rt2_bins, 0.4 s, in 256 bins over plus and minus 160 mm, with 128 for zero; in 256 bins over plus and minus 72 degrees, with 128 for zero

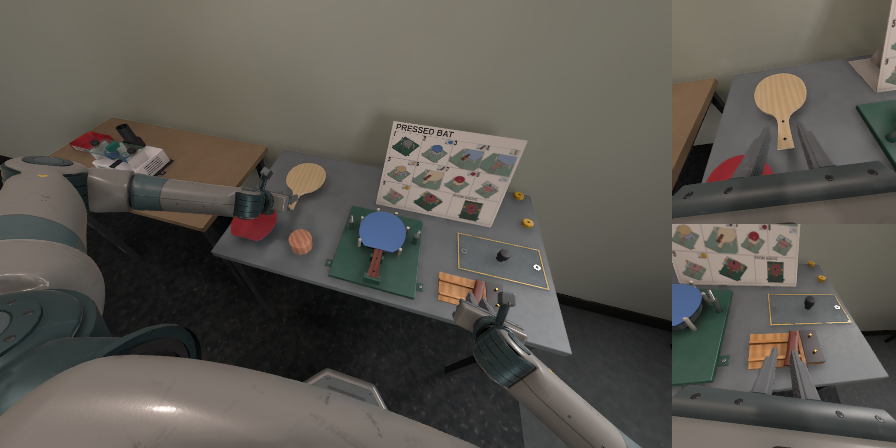R 469 -273 912, 71 -16 -68, -22 -98 0, 22. L 667 368 931, 76 0 -65, 0 -100 1, 49. Base. Camera 126 22 1565, 59 18 -79, 29 -96 0

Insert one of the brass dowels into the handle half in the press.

0 119 89 127 128 128 124 210 128 128 128 128 128 128 157 128 128 128
